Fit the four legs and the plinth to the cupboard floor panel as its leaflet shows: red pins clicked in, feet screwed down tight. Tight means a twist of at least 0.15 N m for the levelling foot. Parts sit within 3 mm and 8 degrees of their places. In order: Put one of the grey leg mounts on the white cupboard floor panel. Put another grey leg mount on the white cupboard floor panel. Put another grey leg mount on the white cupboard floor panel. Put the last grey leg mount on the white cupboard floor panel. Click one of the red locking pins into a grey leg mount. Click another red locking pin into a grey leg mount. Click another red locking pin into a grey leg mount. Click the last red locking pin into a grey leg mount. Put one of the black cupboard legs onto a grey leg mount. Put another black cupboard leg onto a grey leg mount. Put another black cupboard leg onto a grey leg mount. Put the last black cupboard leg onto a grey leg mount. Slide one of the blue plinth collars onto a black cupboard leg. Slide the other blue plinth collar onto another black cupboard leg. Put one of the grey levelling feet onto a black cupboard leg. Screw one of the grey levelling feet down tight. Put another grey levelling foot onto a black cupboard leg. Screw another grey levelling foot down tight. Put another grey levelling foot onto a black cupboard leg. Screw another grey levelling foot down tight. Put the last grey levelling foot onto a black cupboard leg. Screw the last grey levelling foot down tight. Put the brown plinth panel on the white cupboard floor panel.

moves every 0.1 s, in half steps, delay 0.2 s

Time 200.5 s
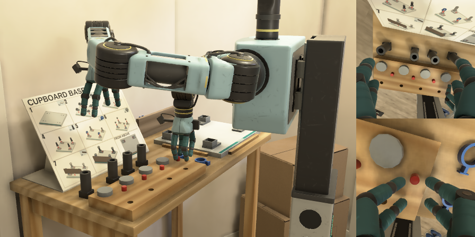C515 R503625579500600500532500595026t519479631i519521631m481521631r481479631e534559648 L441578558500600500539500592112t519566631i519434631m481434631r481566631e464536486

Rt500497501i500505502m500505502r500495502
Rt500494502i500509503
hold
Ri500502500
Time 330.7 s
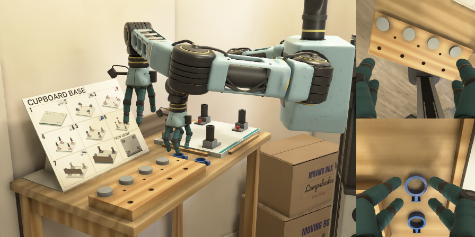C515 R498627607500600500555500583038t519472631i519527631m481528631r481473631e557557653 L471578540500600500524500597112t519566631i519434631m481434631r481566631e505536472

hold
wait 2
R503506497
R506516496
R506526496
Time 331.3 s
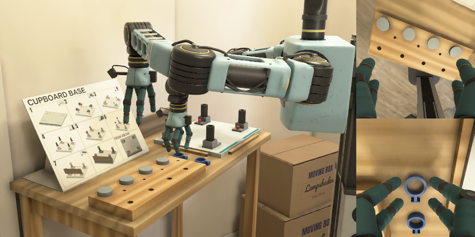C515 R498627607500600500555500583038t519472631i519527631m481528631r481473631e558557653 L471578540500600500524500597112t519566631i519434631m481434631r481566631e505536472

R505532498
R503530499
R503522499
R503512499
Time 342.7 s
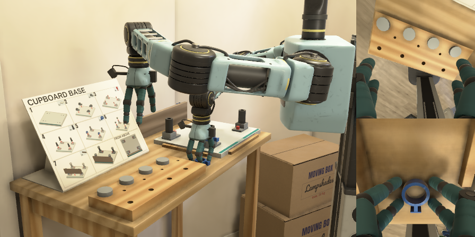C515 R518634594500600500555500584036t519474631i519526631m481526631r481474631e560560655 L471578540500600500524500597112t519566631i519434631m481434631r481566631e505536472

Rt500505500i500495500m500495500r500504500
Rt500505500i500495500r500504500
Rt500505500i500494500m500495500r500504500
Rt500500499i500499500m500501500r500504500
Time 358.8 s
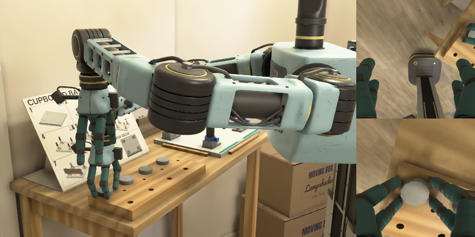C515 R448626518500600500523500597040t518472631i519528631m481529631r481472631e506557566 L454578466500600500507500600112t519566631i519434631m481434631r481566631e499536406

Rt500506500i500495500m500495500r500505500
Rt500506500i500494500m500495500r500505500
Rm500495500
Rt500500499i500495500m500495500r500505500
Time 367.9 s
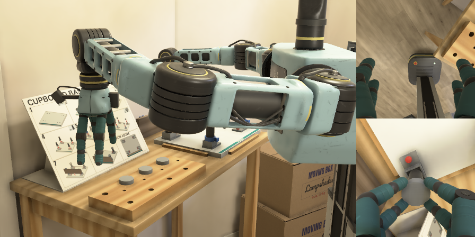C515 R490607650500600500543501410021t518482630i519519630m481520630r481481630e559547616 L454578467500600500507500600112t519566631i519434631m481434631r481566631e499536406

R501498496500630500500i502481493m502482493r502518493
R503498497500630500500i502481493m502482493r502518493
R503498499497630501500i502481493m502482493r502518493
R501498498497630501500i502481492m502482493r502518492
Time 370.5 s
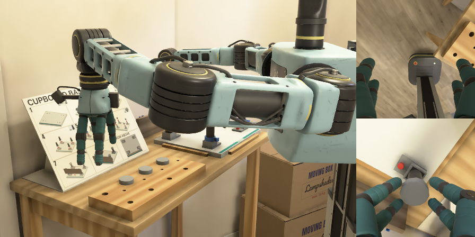C515 R490608649500600500508500400038t518473631i519527631m481527631r481473631e559547616 L454578467500600500507500600112t519566631i519434631m481434631r481566631e499536406

R501498496502362501500
R501498496502362501500
R503498499502364501500
R503498499500364500500
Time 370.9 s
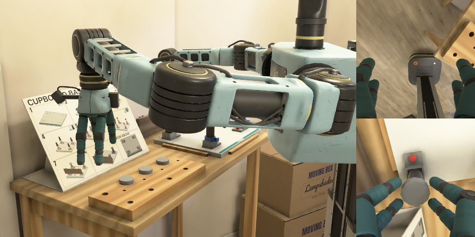C515 R490608649500600500580500440038t518473631i519527631m481527631r481473631e559548616 L454578467500600500507500600112t519566631i519434631m481434631r481566631e499536406

R503498499500362500500
R503498497500362500500e497494501
R503498497500362500500
R503496497499364502500
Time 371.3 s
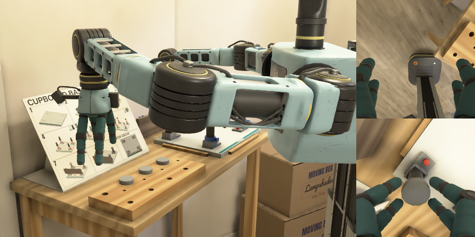C515 R490608650500600500598500520038t518473631i519527631m481527631r481473631e559548616 L454578467500600500507500600112t519566631i519434631m481434631r481566631e499536406

R503498499499362502500
R501498498500362500500
R501498498500362500500
R501496496500392500500
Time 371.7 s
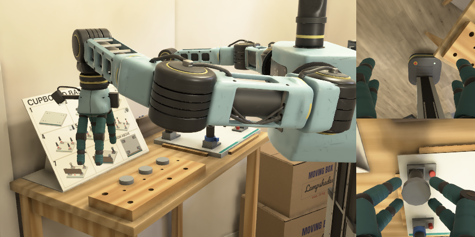C515 R490608649500600500550500587038t518473631i519527631m481527631r481473631e559547616 L454578467500600500507500600112t519566631i519434631m481434631r481566631e499536406

R503498497500438500500
hold
hold
hold
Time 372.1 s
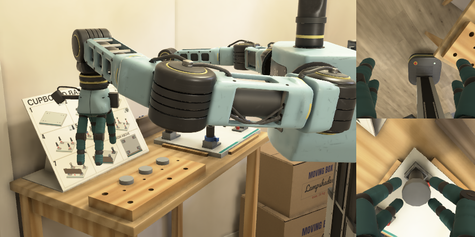C515 R490608649500600500484500599038t518473631i519527631m481527631r481473631e559547616 L454578467500600500507500600112t519566631i519434631m481434631r481566631e499536406

Ri500499500
Rt500504500i500495500m500496500r500504500
hold
R501496498500506500500t500504500m500496500
R501498498500516500500t500504500i500496500m500496500r500504500
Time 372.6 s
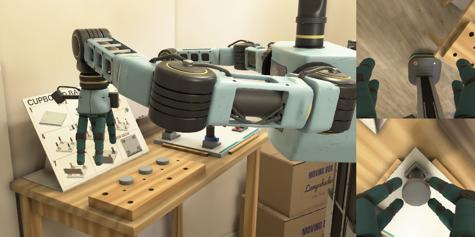C515 R490608649500600500483500599034t518475631i519525631m481526631r481474631e559547616 L454578467500600500507500600112t519566631i519434631m481434631r481566631e499536406

R501498496502550501500t500504500i500496500m500496500
R503498497502588501500t500504500i500496500m500496500r500504500
R503498497500616500500t500504500i500501500m500501500r500499500
R503498499499626502500t500503499i500494498m500493498r500506499
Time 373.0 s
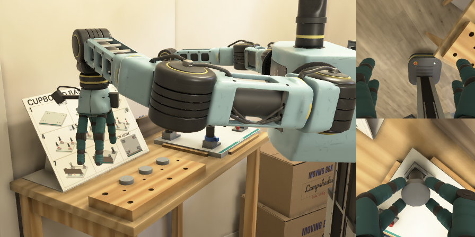C515 R490608649500600500501500600025t518479631i519521631m481523631r481478631e559547616 L454578467500600500507500600112t519566631i519434631m481434631r481566631e499536406

R503498499500626500500t500508497i500486495m500485495r500513496
R503498497500626500500t500511495i500479492m500478492r500519493
R503498497500626500500i500482493
R501498496500628500500m500481493
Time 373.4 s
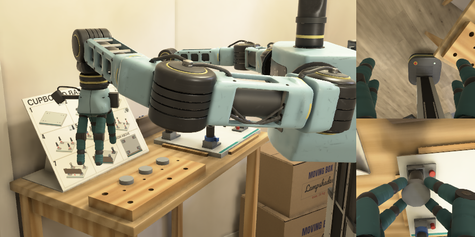C515 R490608650500600500569500572021t518481630i519519630m481521631r481479630e559547616 L454578467500600500507500600112t519566631i519434631m481434631r481566631e499536406

R501498496500628500500t500510497i500484494
R501498496500628500500
R501498496500626500500
R503498499500626500500
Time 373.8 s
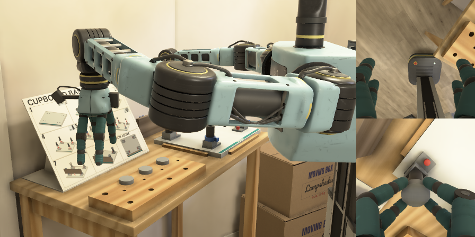C515 R490608650500600500600500503019t519482630i519518630m481521631r481480630e559548616 L454578467500600500507500600112t519566631i519434631m481434631r481566631e499536406

R503498499500626500500
R503498497500628500500
R501498496500628500500
R501498496500628500500
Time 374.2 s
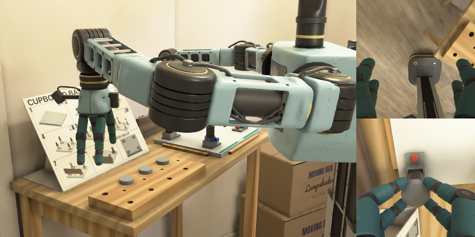C515 R490608650500600500573500432019t519483630i519518630m481521631r481480630e559548616 L454578467500600500507500600112t519566631i519434631m481434631r481566631e499536406

R501498496498626499500
R503498497498626499500
R503498497500628500500e495494502
R501498496500628500500
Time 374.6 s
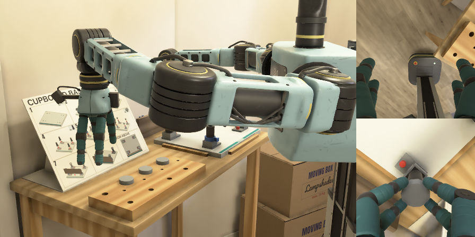C515 R490608650500600500504500400019t519483630i519518630m481520631r481480630e559548616 L454578467500600500507500600112t519566631i519434631m481434631r481566631e499536406

R501498496500628500500
R501498498500626500500
R503498499500626500500
R503498497499620502500
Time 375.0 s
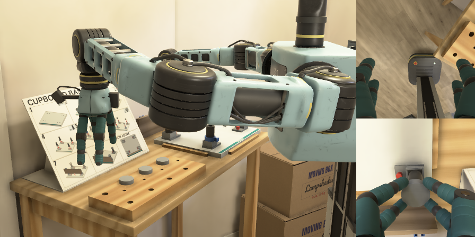C515 R490608649500600500432500426019t519483630i519518630m481521631r481480630e559547616 L454578467500600500507500600112t519566631i519434631m481434631r481566631e499536406

R503498497499584502500
R503498497499542502500
hold
hold
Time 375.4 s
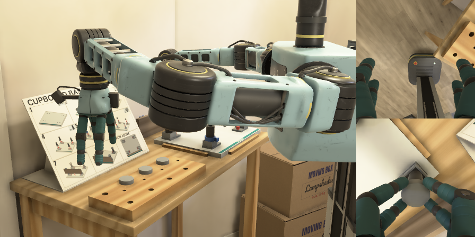C515 R490608650500600500402500481019t519483630i519518630m481521631r481480630e559547616 L454578467500600500507500600112t519566631i519434631m481434631r481566631e499536406

hold
R501496498t500504499i500492498m500490497r500509498
R501496498500496500500t500499500i500499500m500501500r500501500
R501496496500492500500t500498500i500502500m500502500r500498500
R501498496500480500500t500496500i500504500m500504500r500496500
R503498497500442500500t500494500i500506500m500505500r500494500
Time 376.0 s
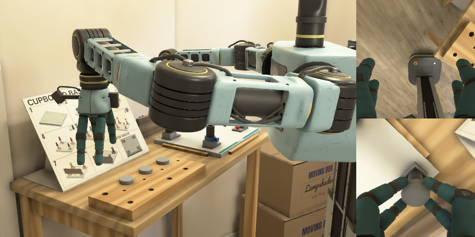C515 R490608650500600500401500483021t519482630i519519631m481521631r481479631e559548616 L454578467500600500507500600112t519566631i519434631m481434631r481566631e499536406

R503498499500402500500t499492501i500507500m500506500r500494500
R503498499500374500500t499495501m500503500r500496500
R501498498500366500500i500503500m500501500r500499500
R501498496500362500500
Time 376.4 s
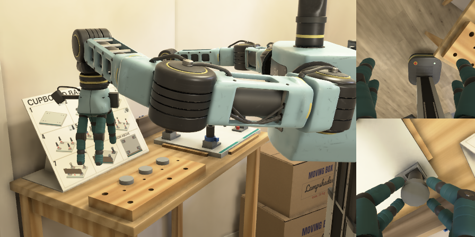C515 R490608649500600500411500454032t519476630i519524631m481526631r481474631e559548616 L454578467500600500507500600112t519566631i519434631m481434631r481566631e499536406

R501498496500362500500
R503498497502362501500
R503498497502362501500
R503498497502362501500
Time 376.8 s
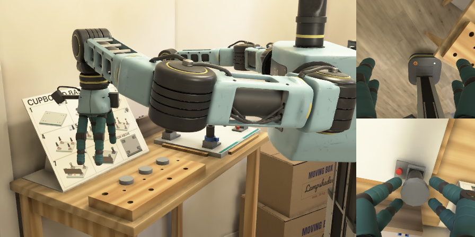C515 R490608650500600500475500403038t518473631i519527631m481527631r481472631e559548616 L454578467500600500507500600112t519566631i519434631m481434631r481566631e499536406

R503498499500362500500
R501498498500362500500
R501498498500362500500
R501496496502362501500
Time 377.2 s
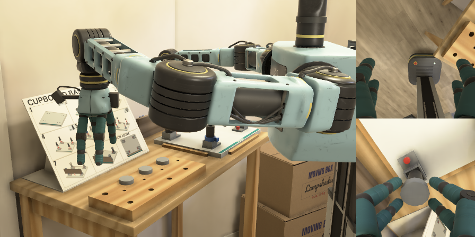C515 R490608649500600500556500417038t518473631i519527631m481527631r481472631e559548616 L454578467500600500507500600112t519566631i519434631m481434631r481566631e499536406

R503496497502364501500
R503498497500364500500e497494501
R503498499500362500500
R501498498500362500500
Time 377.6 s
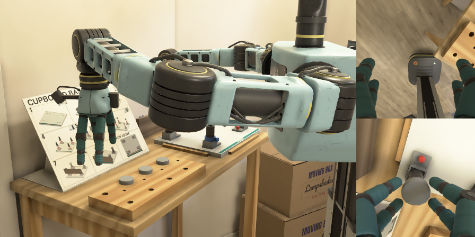C515 R490608649500600500599500487038t518473631i519527631m481527631r481472631e559548616 L454578467500600500507500600112t519566631i519434631m481434631r481566631e499536406

R501498498500362500500
R501498496500362500500
R503498497499362502500
R503498497499362502500
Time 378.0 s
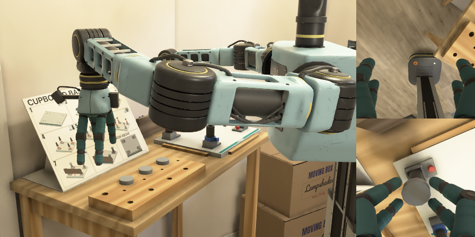C515 R490608650500600500576500565038t518473631i519527631m481527631r481472631e559547616 L454578467500600500507500600112t519566631i519434631m481434631r481566631e499536406

R503498499500370500500
R503498499502410501500
R503498499500454500500
hold
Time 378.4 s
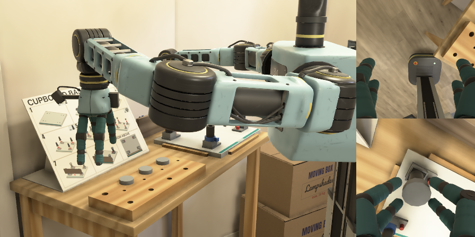C515 R490608649500600500502500600038t518473631i519527631m481527631r481472631e559548616 L454578467500600500507500600112t519566631i519434631m481434631r481566631e499536406

R503496497500498500500
hold
hold
R501498498500502500500t500505500i500496500m500495500r500504500
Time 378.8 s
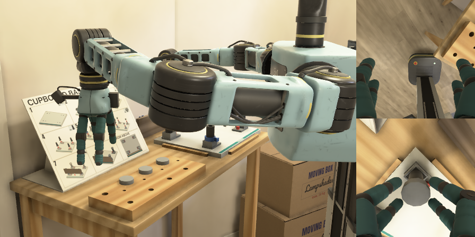C515 R490608650500600500482500598038t518473631i519527631m481527631r481472631e559548616 L454578467500600500507500600112t519566631i519434631m481434631r481566631e499536406

hold
R501498498500506500500t500505500i500496500r500504500
R503498497500516500500t500505500i500496500m500496500r500504500
R503498497500550500500t500505500i500496500m500496500r500504500
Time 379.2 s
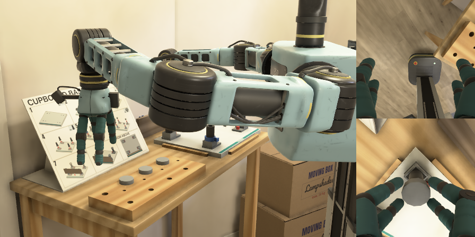C515 R490608650500600500483500599032t518476631i519525631m481524631r481475631e559548616 L454578467500600500507500600112t519566631i519434631m481434631r481566631e499536406

R503498497500588500500t500505500i500496500m500501500r500504500
R501498496500616500500t500499500i500501501r500504501
R501498498500626500500t500503499i500497500m500495499r500503500
R503500499500626500500t500508497i500489497m500486496r500509497
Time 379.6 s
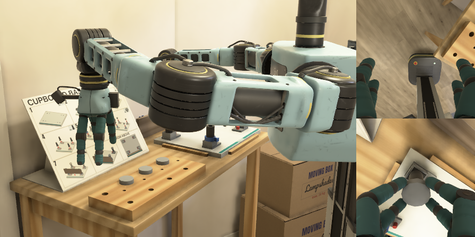C515 R490608649500600500509500600025t518480632i519521631m481523631r481478631e559548616 L454578467500600500507500600112t519566631i519434631m481434631r481566631e499536406

R503500497500626500500t500513495i500481493m500479493r500515494
R503500497502626501500t500513495i500480492m500478492r500518493
R501498496500628500500i500482493m500480493
R501498496500628500500r500517493
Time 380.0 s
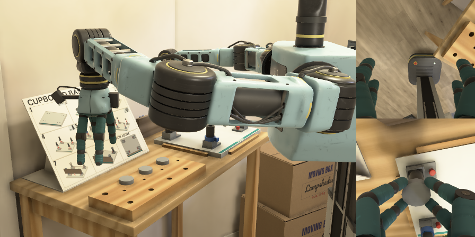C515 R490608650500600499576500565021t519482631i519520631m481521631r481481631e559548616 L454578467500600500507500600112t519566631i519434631m481434631r481566631e499536406

R501498496500628500500
R503498497500628500500e496494500 Le500500504
R503498497500628500500
R503498499500628500500
